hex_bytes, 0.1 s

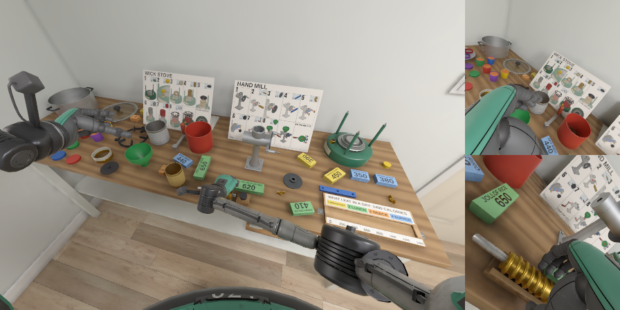R -29 617 390, 15 98 13, 23 -16 96, 50, tips 15 14 124, 21 79 125, 4 79 125, -12 80 122, -28 82 110. L -303 282 387, 58 57 58, 71 1 -71, 96, tips 15 12 123, 21 -106 124, 4 -106 125, -13 -107 122, -28 -104 102. Base. Head 0 46. Camera 649, 0 72 70, 100 0 0

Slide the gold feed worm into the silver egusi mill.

8098038098008008007B57FF8158008008008008007F47F88008008008007F4800800800800800800800000800800800800800800800800800800800800800800800800800800800800
